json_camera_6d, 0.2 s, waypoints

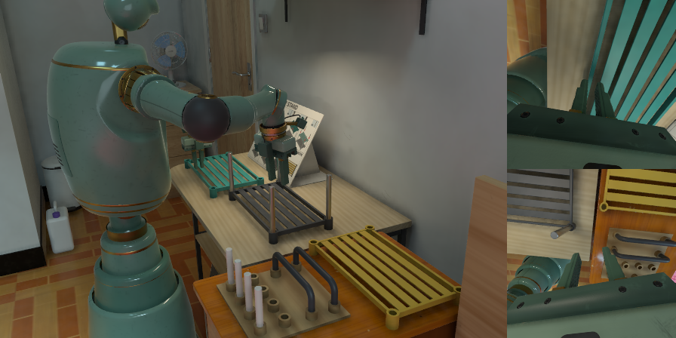R 66 24 1272, 11 90 41, 66 24 -71, 38. L -217 -15 1898, 5 94 35, 92 -18 34, 14. Base. Camera 714, -5 -93 -35
{"right": {"position": [0.066, 0.024, 1.272], "rotation": [0.740, -0.353, 0.573, 0.663, 0.238, -0.709], "gripper": 0.038}, "left": {"position": [-0.217, -0.015, 1.898], "rotation": [-0.383, -0.305, 0.872, 0.922, -0.178, 0.343], "gripper": 0.014}, "base": [0.000, 0.000, 0.000]}

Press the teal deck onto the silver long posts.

{"right": {"position": [0.062, 0.031, 1.237], "rotation": [0.622, -0.431, 0.654, 0.771, 0.191, -0.607], "gripper": 0.038}, "left": {"position": [-0.217, -0.016, 1.898], "rotation": [-0.384, -0.306, 0.872, 0.922, -0.180, 0.343], "gripper": 0.014}, "base": [0.000, 0.000, 0.000]}
